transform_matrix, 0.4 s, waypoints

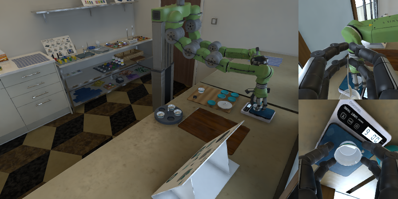R 723 -233 56, 11 5 -99, -43 90 0, 53, tips 19 -35 147, 18 34 147, -18 34 146, -18 -34 146. L 679 -108 294, 28 -96 3, -92 -28 -26, 0, tips 18 7 146, 18 -6 145, -18 -7 146, -18 7 146. Base. Camera 630 -1421 759, -46 71 -54, 85 52 -5
right matrix: -0.897 -0.429 0.109 0.723 -0.427 0.903 0.048 -0.233 -0.120 -0.003 -0.993 0.056; gripper: 0.053; thumb: 0.019 -0.035 0.147; index: 0.018 0.034 0.147; middle: -0.018 0.034 0.146; ring: -0.018 -0.034 0.146
left matrix: -0.258 -0.924 0.281 0.679 -0.046 -0.279 -0.959 -0.108 0.965 -0.260 0.030 0.294; gripper: 0.000; thumb: 0.018 0.007 0.146; index: 0.018 -0.006 0.145; middle: -0.018 -0.007 0.146; ring: -0.018 0.007 0.146
base: 0.000 0.000 0.000

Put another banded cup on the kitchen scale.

right matrix: -0.896 -0.431 0.104 0.711 -0.428 0.902 0.047 -0.252 -0.114 -0.002 -0.993 0.096; gripper: 0.055; thumb: 0.019 -0.037 0.147; index: 0.018 0.036 0.147; middle: -0.018 0.036 0.146; ring: -0.018 -0.036 0.146
left matrix: -0.259 -0.924 0.279 0.680 -0.044 -0.278 -0.960 -0.109 0.965 -0.261 0.032 0.294; thumb: 0.018 0.006 0.145; index: 0.018 -0.004 0.144; middle: -0.018 -0.003 0.144; ring: -0.018 0.003 0.144
base: 0.000 0.000 0.001
